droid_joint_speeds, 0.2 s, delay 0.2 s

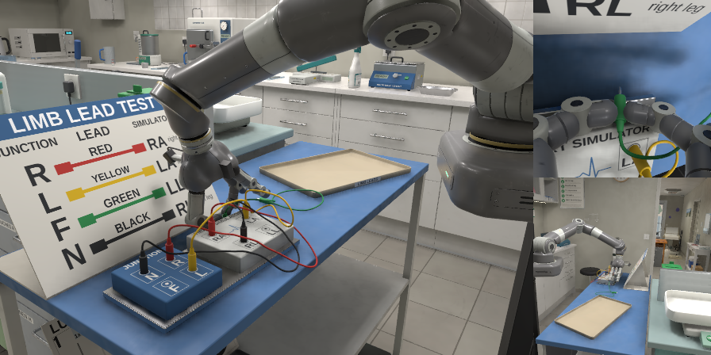R joints -60 69 -67 97 26 78 73, 576 78 34, -14 -31 -94, -37 -86 34, 5, tips 0 -17 157, 30 101 174, 0 11 160, -30 105 172. Torso joints 790. Base. Camera 299 857 409, 22 -92 -33, -97 -24 1

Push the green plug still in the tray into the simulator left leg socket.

[-0.04, -0.20, -0.12, -0.19, -0.37, 0.35, 0.02, 1.00, 0.000, -0.023, 0.013, 0.000, -0.011, 0.005, 0.000, 0.035, 0.023, 0.000, -0.004, 0.005, 0.000, 0.000, 0.000, 0.00]
